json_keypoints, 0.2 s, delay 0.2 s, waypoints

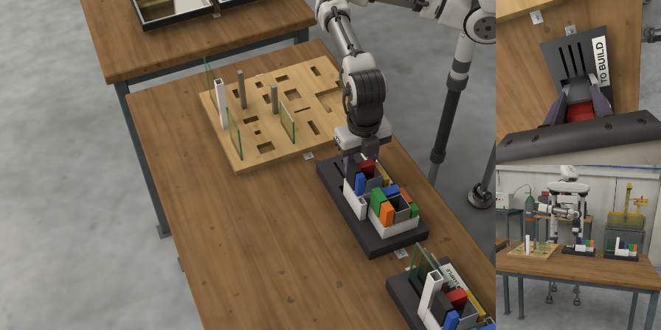R 652 112 80, 0 0 -100, -99 13 0, 44. Base. Camera 1192 812 1071, -25 -62 -74, -89 45 -8
{"arm": {"points": [652.1, 111.7, 199.5, 684.1, 108.1, 79.6, 620.7, 116.3, 79.5]}, "base": [0.0, 0.0, 0.000]}

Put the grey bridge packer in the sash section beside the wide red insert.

{"arm": {"points": [651.6, 112.4, 198.9, 689.2, 107.7, 79.2, 615.9, 117.0, 78.6]}, "base": [-0.1, 0.3, 0.000]}
